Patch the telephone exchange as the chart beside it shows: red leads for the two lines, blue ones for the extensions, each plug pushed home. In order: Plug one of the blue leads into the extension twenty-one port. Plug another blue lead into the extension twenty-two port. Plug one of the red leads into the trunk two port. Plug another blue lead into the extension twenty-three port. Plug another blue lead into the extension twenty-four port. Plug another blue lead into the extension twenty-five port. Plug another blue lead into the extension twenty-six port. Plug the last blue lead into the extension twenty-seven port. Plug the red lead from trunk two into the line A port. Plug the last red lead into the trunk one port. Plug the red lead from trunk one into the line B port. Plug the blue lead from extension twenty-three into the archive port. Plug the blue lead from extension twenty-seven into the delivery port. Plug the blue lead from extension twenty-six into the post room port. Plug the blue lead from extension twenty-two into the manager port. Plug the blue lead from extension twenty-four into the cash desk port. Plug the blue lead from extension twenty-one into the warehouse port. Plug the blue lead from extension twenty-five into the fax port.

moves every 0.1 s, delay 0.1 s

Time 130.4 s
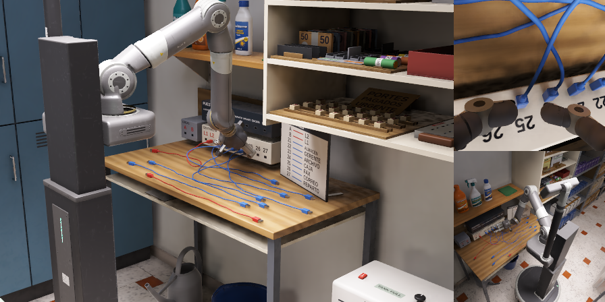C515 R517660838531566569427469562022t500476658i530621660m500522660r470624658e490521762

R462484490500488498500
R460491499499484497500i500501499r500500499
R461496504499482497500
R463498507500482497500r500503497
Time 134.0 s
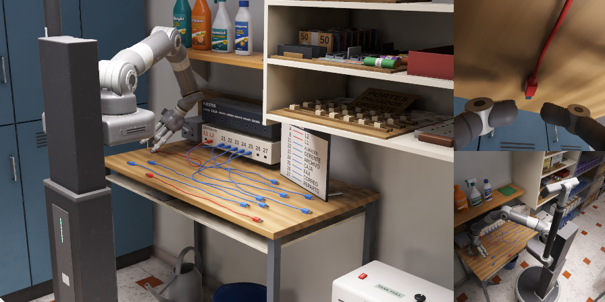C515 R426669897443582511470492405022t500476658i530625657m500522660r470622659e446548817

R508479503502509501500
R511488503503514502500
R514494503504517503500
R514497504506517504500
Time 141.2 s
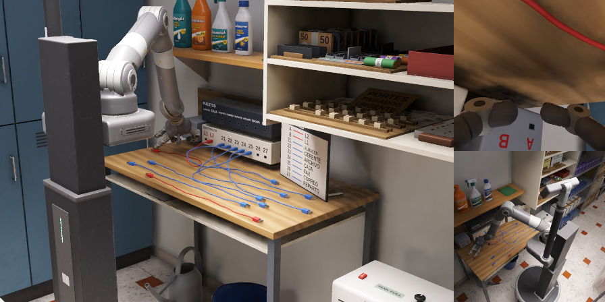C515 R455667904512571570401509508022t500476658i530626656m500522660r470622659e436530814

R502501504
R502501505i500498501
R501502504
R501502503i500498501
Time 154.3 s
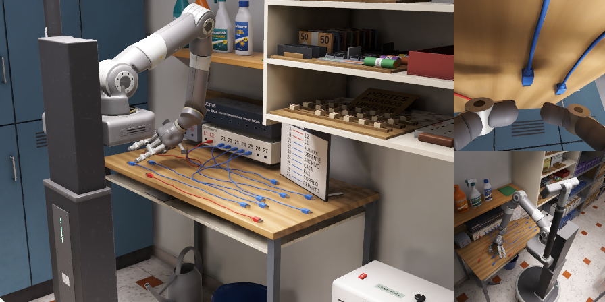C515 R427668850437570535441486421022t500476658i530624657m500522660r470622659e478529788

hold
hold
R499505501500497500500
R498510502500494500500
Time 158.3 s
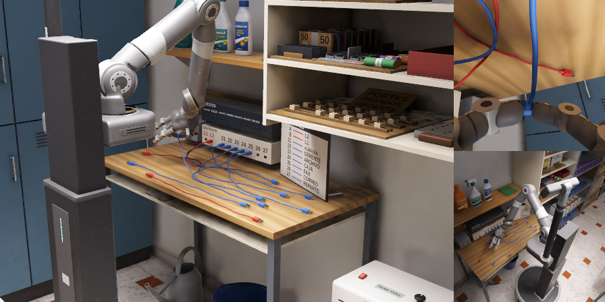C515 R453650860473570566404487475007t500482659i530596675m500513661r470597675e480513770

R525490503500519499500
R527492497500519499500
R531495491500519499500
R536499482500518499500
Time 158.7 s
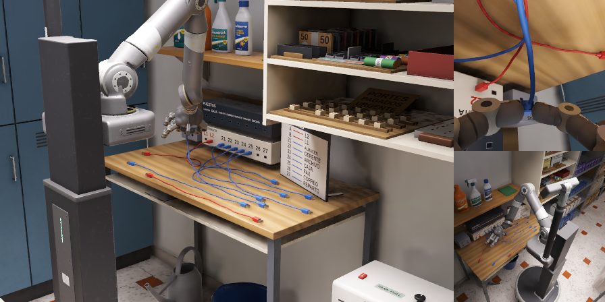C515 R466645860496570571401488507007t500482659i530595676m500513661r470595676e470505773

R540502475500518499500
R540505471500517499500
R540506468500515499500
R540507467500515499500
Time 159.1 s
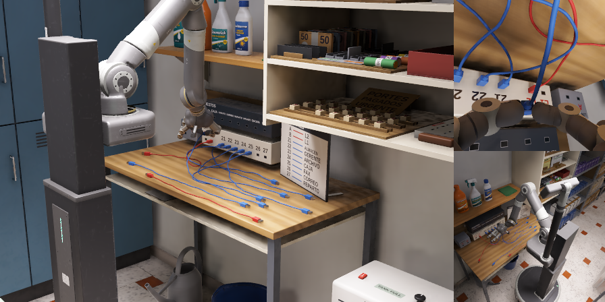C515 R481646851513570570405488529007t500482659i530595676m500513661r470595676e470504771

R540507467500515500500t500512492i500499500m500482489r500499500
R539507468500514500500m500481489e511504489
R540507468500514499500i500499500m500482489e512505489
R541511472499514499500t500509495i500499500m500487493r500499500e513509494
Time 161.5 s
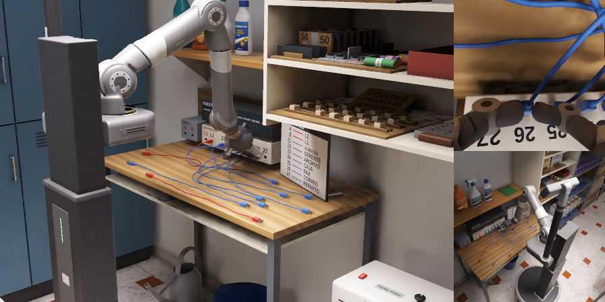C515 R527664832539570560425487565007t500482658i530595676m500513661r470594676e487521767

R503500503t500510495m500484491
Rt500511494m500483490
Rt500512493m500481488
Rt500513492m500479487
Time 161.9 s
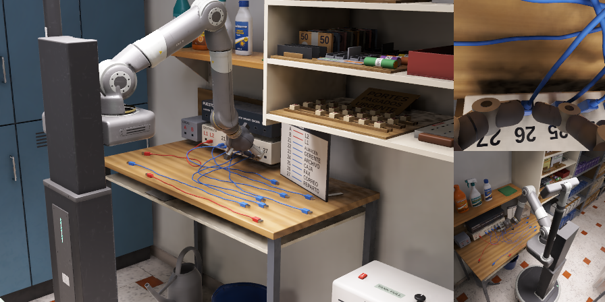C515 R528664832539570560425487565007t500482658i530595676m500513661r470594676e487521767

R503499503
R506499505
R508499507
R509499508
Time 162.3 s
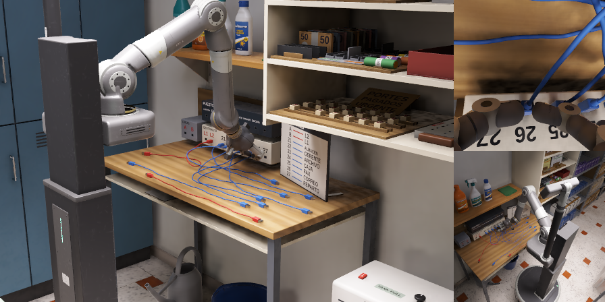C515 R528664833539570560425487565007t500482658i530595676m500513661r470594676e487521767

R510499509
R509500508
R509499509
hold
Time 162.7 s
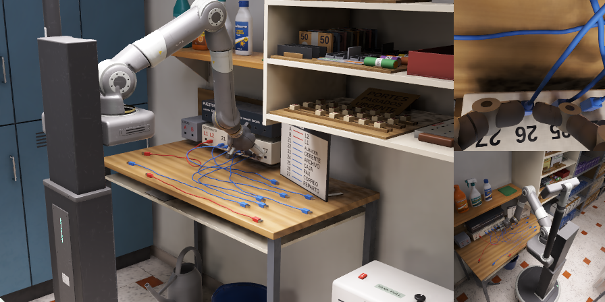C515 R529664833539570559425487565008t500483658i530595676m500513661r470594676e488521767

hold
R505500504506500504500
R502500500511500508500t500512494m500479488r500501500
R502500499510500508500t500508495i500507496m500486491r500508496
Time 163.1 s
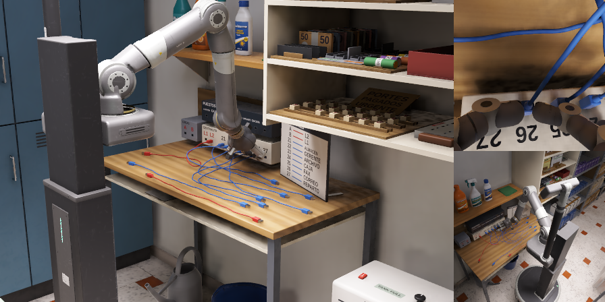C515 R529664833536569563426480564008t500482658i530595676m500513661r470594677e490522764

R501500501507500506500t500500498i500517491m500498496r500519490e516511471
R501500501504500504500t500494500i500522487m500507499r500522486
Rt500493501i500520487m500509499r500517489
Rt500494501i500513490m500509501r500508493
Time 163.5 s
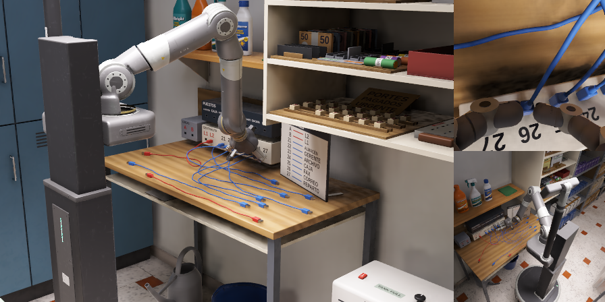C515 R529664834531565569428469562016t500479657i530616664m500518660r470615666e497527752

R497499498i500509492m500504501r500507494
R491493493t500499500m500501500
R485486488i500504496r500504496
R475480485500497499500i500505496
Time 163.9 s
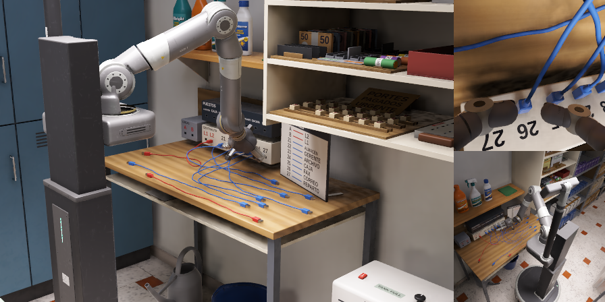C515 R527662832531565569428469562023t500476658i530621660m500522660r470617664e496525752

R467478484500494499500i500503497
R462483491499489498500i500504497r500505496
R460490500499484497500i500501499r500506495
R461495506500482496500
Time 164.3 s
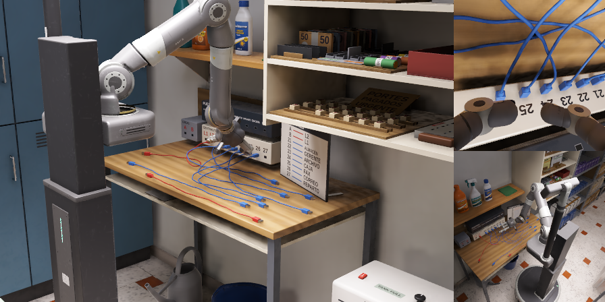C515 R512654826524565572420472552023t500476658i530625657m500522660r470616664e491515748

R463497507501482496500r500505496
R464498508502482496500i500502498r500505496
R464498508503482495500r500505496
R464499508504482495500r500505496
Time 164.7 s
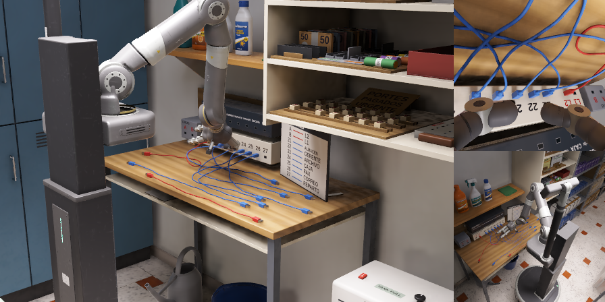C515 R495652830508563577407478528023t500476658i530623659m500522660r470621660e490514749

R465499508503483496500
R465499508503483497500
R464500508503482498500
R465501508502481499500
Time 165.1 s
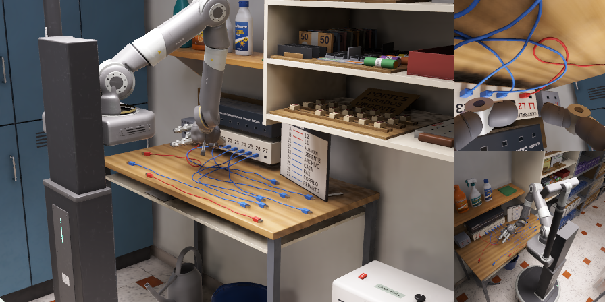C515 R478652833491559580401483502023t500476658i530623659m500522660r470624657e490515752

R466501509501481499500
R465502509499482498500
R465503508498482498500
R466503509498482499500
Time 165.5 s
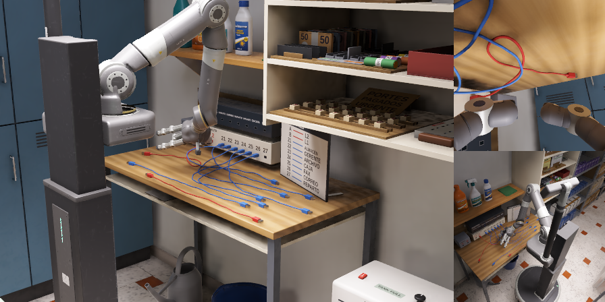C515 R462653837471559575404486474023t500476658i530623659m500522660r470625657e489517757

R467503509497482499500
R467503509496482498500
R466504509496482498500
R466504509496483498500
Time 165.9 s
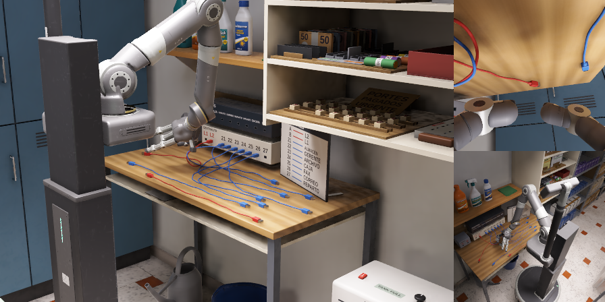C515 R445655840452564560417487447023t500476658i530623659m500522660r470625657e482516770

R467505509496483498500
R466504509496482498500
R465505509497482498500
R461510509498483498500
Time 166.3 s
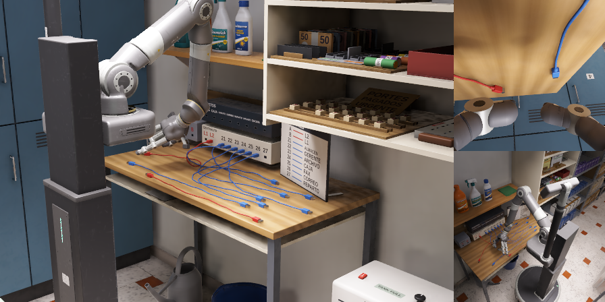C515 R432657843441568544431486429023t500476658i530623659m500522660r470625657e476516779

R457515508498485498500
R459518508499489499500
R464520506500494499500
R474517503
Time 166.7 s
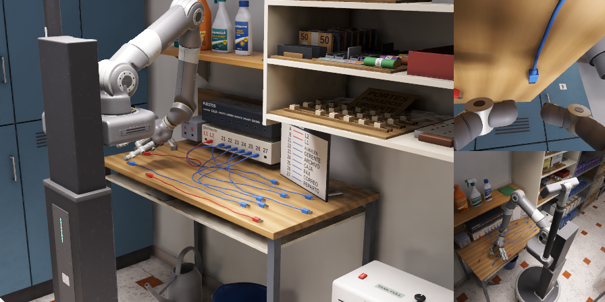C515 R414664847435570530446486417023t500476658i530623659m500522660r470625657e468521792

R483512501500499500500
R491506500
hold
hold
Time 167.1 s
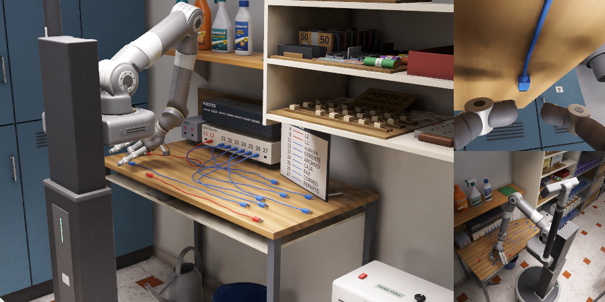C515 R407668847435570529448486416023t500476658i530623659m500522660r470625657e467527797

hold
R499505502500498500500
R498511503500495500500
R497515502500494500500
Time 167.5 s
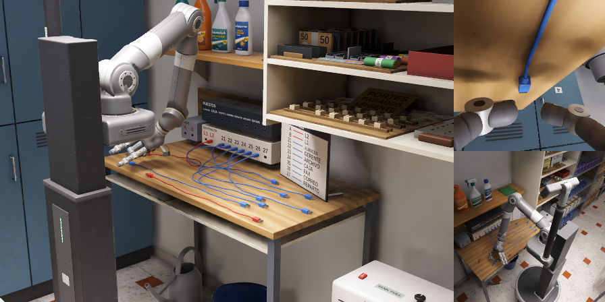C515 R407670847434570528449486415023t500476658i530623659m500522660r470625657e467528798

R498516501500496500500
R499514500500498500500
R500510500
R500506500
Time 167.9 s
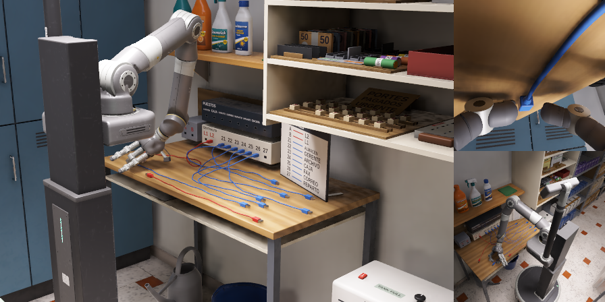C515 R406676848432570524454486412023t500476658i530623659m500522660r470625657e466534802

hold
hold
R500501500499500500500t500503501i500502498m500496500
Rt500504501m500495500
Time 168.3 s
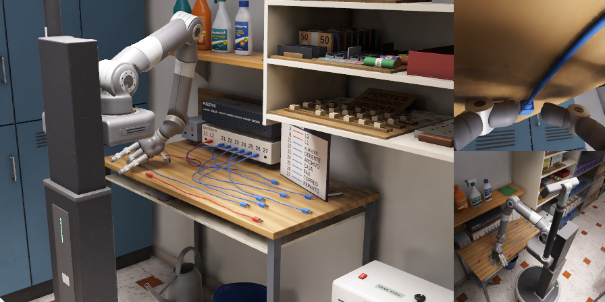C515 R406677848433570524454486412022t500477657i530623659m500522660r470625657e466535802

hold
Rt500504500m500495500
Rt500503500m500495500
Rt500503500m500495500
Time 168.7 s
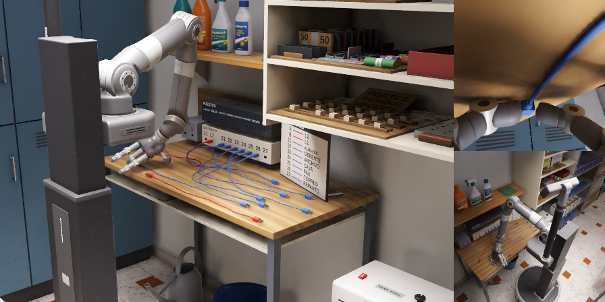C515 R406677848433570524454486412011t500481658i530622659m500515660r470625657e465535802

Rt500503500m500495500
Rt500501499i500502498m500497498r500499501
Ri500500499m500496497r500496503
Rt500503498i500499501m500494497r500495504
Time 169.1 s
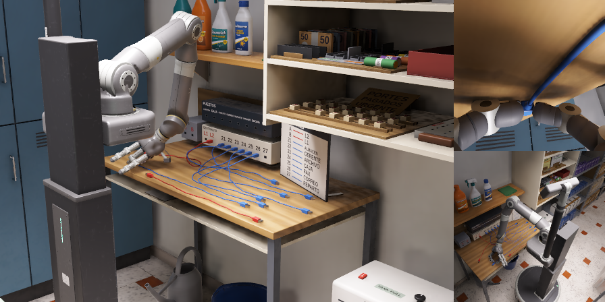C515 R406677848433570524454486412008t500482657i530621660m500513660r470624658e465535802

Rt500504499i500499501r500494505
Ri500499500m500493497r500493505
Rt500505498i500499501m500492496r500493505
R500499500i500498501m500491496r500494505
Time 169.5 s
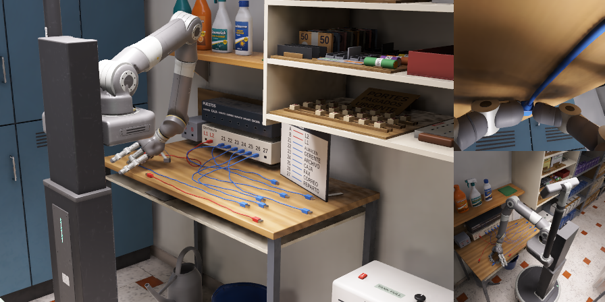C515 R406677848433570524454486412008t500482658i530618663m500513660r470616664e465535802

R502489500500501500500t500506497i500495504m500490495r500495504
R505477501500503500500i500496503r500495503
R513468504500508500500t500507496i500499501m500489494r500496503
R521464507500513500500t500506497i500499501m500491495r500493504
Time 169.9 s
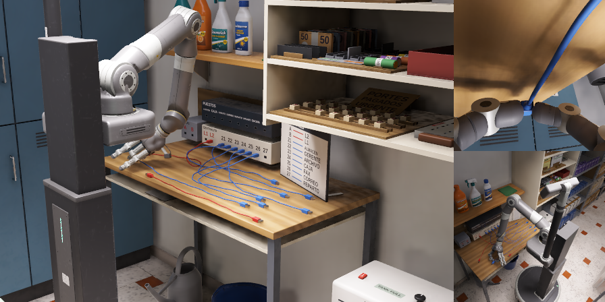C515 R408670849434570526451486414008t500482658i530612668m500513660r470610668e465530800

R526468510500516500500t500507497i500498501m500490495r500492505
R528475510501517500500t500508496i500497502m500488493r500494504e512480473
R529482510501517500500t500509495m500486492r500494503e514487475
R530486511500518500500i500496502m500485492
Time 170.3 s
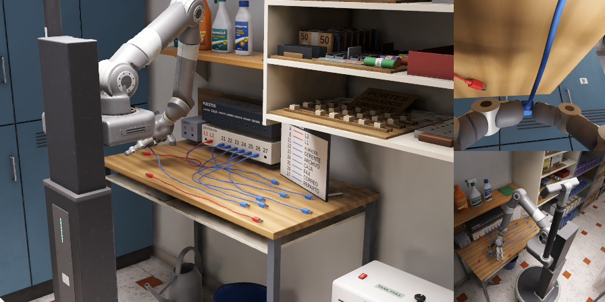C515 R419657853443570542431487429008t500482658i530610669m500513660r470603673e468518789

R529489511500518500500m500486492r500498501
R528490511501518500500t500510494i500496502m500484491r500497501
R528490511501518500500t500511494i500495503m500483490r500497501
R529490511501518500500i500494503
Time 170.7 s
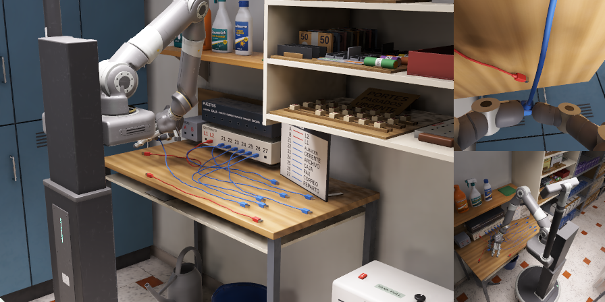C515 R432652859456570556414486450007t500482658i530605671m500513660r470598675e472514781

R529490511501518500500t500512493m500482489
R529490512500519499500m500481489r500499500
R529491511500519499500i500497501m500481488
R530491509500518499500i500496502r500499501
